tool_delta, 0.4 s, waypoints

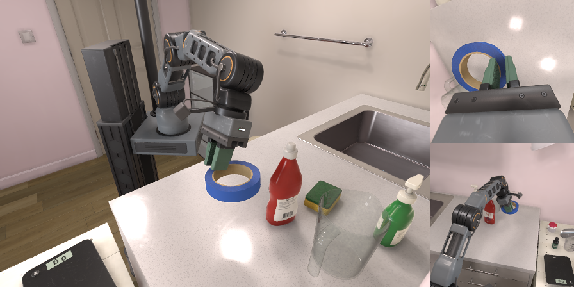R -7 303 429, -27 92 -29, -57 9 82, 15. Camera 498, -2 51 86, 100 3 0

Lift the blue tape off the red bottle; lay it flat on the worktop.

R473515603490500496485
